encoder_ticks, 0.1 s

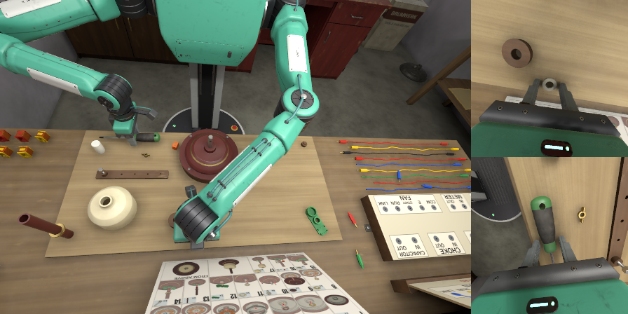R joints 71 64 -88 135 -107 85 -19, 395 -257 28, 0 1 -100, 100 0 0, 40. L joints 83 -1 -94 45 88 -81 48, 740 -32 27, 1 -1 -100, -2 100 -1, 42. Torso joints 577. Base. Camera 848 -26 694, -49 16 -86, 6 99 15
2851,2774,1052,3581,831,3015,1834,40,2995,2036,976,2561,3045,1123,2591,42,577,0,0,2048

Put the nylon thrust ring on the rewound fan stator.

2853,2774,1054,3582,834,3018,1834,40,3003,2035,955,2560,3065,1131,2591,42,575,0,0,2048
